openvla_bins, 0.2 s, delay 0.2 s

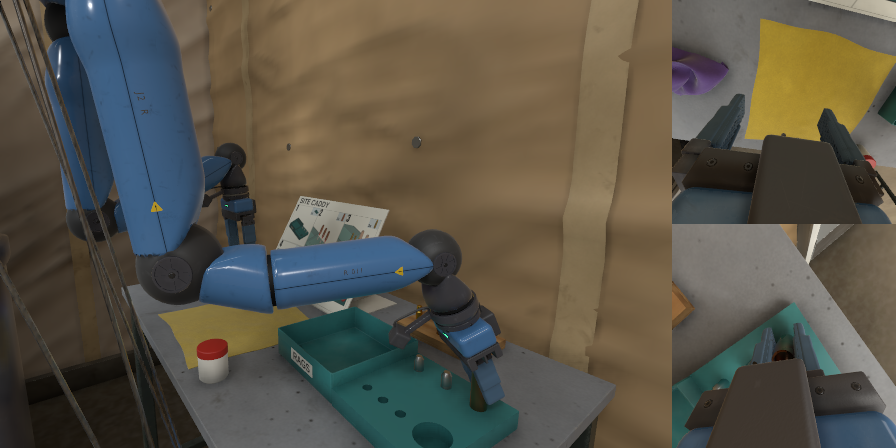R 223 241 556, 42 88 23, 17 18 -97, 25. L -246 54 974, 6 97 23, 61 14 -78, 94. Base. Camera 399, 0 -98 -18

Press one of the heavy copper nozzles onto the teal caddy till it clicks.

128 128 128 128 128 128 120 128 128 128 128 128 128 255 128 128 128
